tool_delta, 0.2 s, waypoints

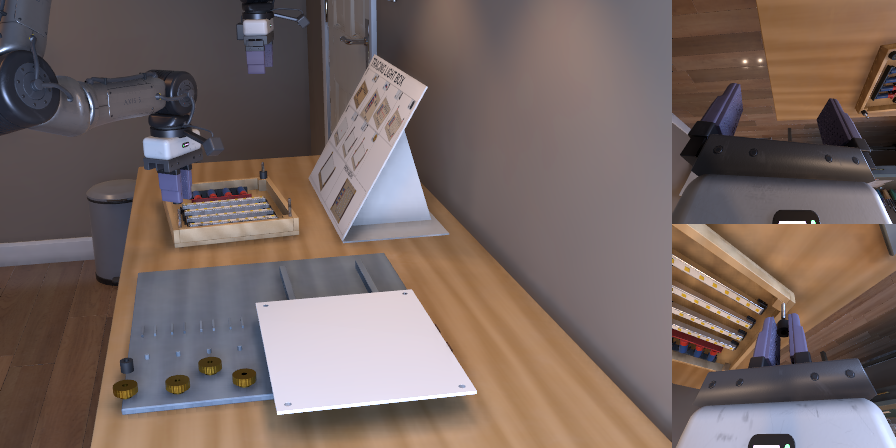R -284 425 1491, 0 100 0, -46 0 -89, 14. L -178 291 2057, 0 100 0, -9 0 -100, 94. Base. Camera 521, -1 31 95, 100 3 0

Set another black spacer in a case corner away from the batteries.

R500500512500500500486 B500500500
